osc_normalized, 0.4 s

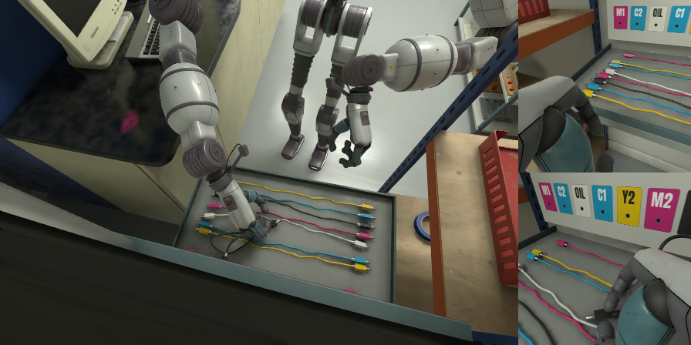R 762 137 824, -31 46 -83, 84 54 -2, 6, tips 24 39 133, 27 77 136, 8 54 93. L 495 240 844, 38 -25 -89, -57 -82 -1, 17, tips 24 -32 133, 25 -84 135, 9 -55 93. Base. Camera 947 270 1539, -38 -28 -88, -48 88 -7

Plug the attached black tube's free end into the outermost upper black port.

[0.056, 0.017, -0.008, 0.000, 0.000, 0.000, 0.89, 0.000, 0.000, 0.000, 0.000, 0.000, 0.000, 0.000, 0.000, 0.000, 0.000, 0.000, 0.000, 0.000, 0.000, 0.000, 0.71, 0.000, 0.000, 0.000, 0.000, 0.000, 0.000, 0.000, 0.000, 0.000, 0.000, 0.000, 0.000]
